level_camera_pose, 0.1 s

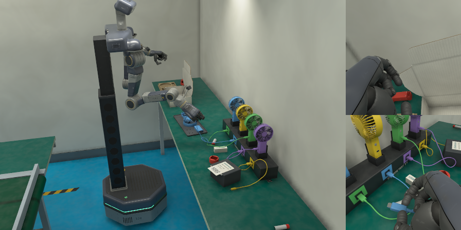R 146 899 1829, 51 80 32, 53 0 -85, 2, tips 18 35 106, 19 58 108, 6 45 63, -10 43 56, -22 41 51. L -104 746 2559, 46 89 -7, -77 36 -52, 17, tips 17 -25 106, 17 -70 108, 6 -44 74, -10 -41 66, -21 -39 60. Base. Camera 1051, -2 43 90, 100 4 0
R536725707551580532553500415002t500500500i500500500m500500500r500500500l500500500 L474687890546589493423536448017t500500500i500500500m500500500r500500500l500500500 B500500500

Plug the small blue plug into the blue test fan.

R537724708552580530551499414000t501505498i501495497 L474687890546588493423536448017r500500499
